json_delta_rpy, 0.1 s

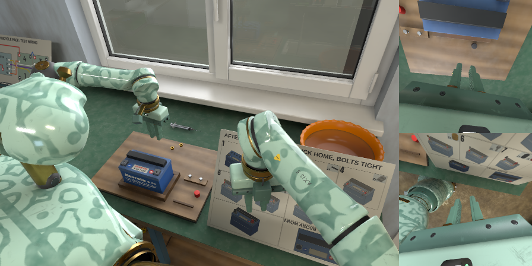R 401 -263 228, 0 -1 -100, 63 -77 1, 21. L 520 184 138, -1 0 -100, -13 99 0, 18. Base. Camera 56 -415 772, 57 49 -66, 60 -80 -8

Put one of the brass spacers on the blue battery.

{"left": {"position": {"x": 15.0, "y": -1.1, "z": -18.9}, "rotation": {"roll": 0.1, "pitch": -0.4, "yaw": -0.9}}}
